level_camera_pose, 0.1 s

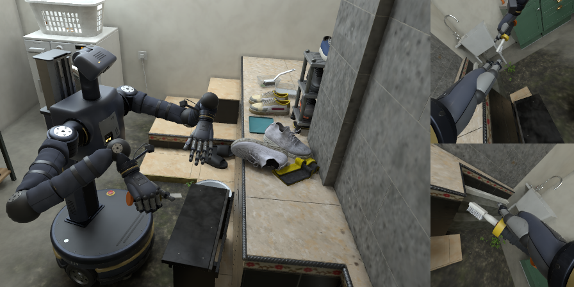R -160 732 749, 13 98 -16, 72 -21 -66, 0, tips 65 96 78, 21 42 88, 5 38 83, -11 38 76, -29 41 67. L -38 706 1049, -14 98 -13, 4 14 99, 30, tips 55 -104 74, 27 -143 97, 4 -154 102, -18 -145 98, -40 -123 85. Base. Camera 1564, 3 53 85, 100 -6 0
R460683437513598484572479434000t500500500i500500500m500500500r500500500l500500500 L490677512486598487504514599030t500500500i500500500m500500500r500500500l500500500 B500500500

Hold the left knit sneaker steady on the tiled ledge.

Rt499499502i500499494m500500493r500499496l500500498 Li500500501 B500500514
